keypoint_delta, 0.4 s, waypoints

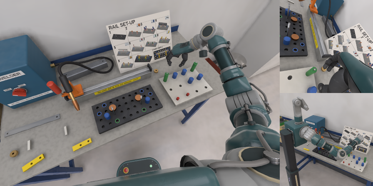R 196 532 502, 1 100 0, -96 1 28, 40, tips 15 19 124, 23 74 125, 6 74 125, -10 40 66, -22 39 59. Base. Head -9 59. Camera 700, 0 86 51, 100 0 0

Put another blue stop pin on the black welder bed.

R529568520506499499497500502t500499500i500500500m500501500r500500500l500500500 B500500500
